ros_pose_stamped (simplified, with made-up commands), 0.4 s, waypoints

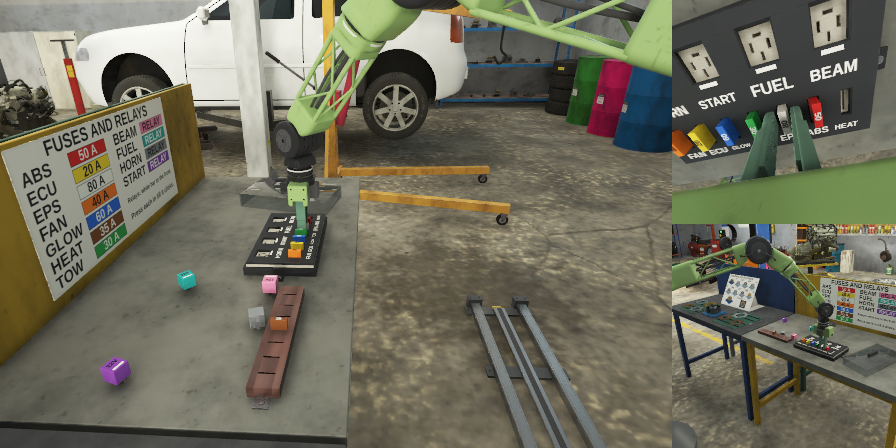R 1019 -274 32, 0 0 -100, 39 -92 0, 18. Base. Camera 484 572 510, 42 -81 -42, -89 -45 -2
pose: {position: {x: 1.0187, y: -0.2740, z: 0.0322}, orientation: {x: 0.980, y: 0.198, z: 0.002, w: 0.001}}
gripper: {position: 0.0180}
base: {forward: 0.0000, left: 0.0000, turn_left: 0.000}

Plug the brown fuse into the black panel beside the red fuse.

pose: {position: {x: 1.0142, y: -0.2651, z: 0.0572}, orientation: {x: 0.981, y: 0.196, z: -0.001, w: 0.002}}
base: {forward: 0.0000, left: -0.0001, turn_left: -0.001}
